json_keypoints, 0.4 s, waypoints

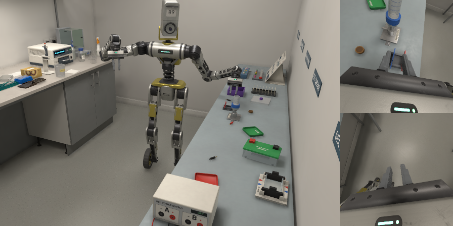R 476 -254 314, 39 20 -90, 45 -89 0, 24. L 171 557 126, 75 -3 -66, -3 -100 0, 30. Base. Camera 2216 550 833, -89 -21 -41, -24 97 3
{"right": {"points": [428.7, -277.9, 421.9, 465.7, -234.3, 314.2, 485.6, -273.5, 314.2]}, "left": {"points": [81.5, 560.5, 205.6, 170.5, 532.3, 126.1, 172.2, 582.3, 126.1]}, "base": [0.0, 0.0, 0.000]}

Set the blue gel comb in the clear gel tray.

{"right": {"points": [428.7, -277.6, 422.2, 465.7, -234.1, 314.4, 485.7, -273.2, 314.4]}, "left": {"points": [60.1, 568.5, 174.9, 147.3, 537.9, 94.4, 150.5, 587.8, 94.4]}, "base": [0.1, 0.0, 0.000]}
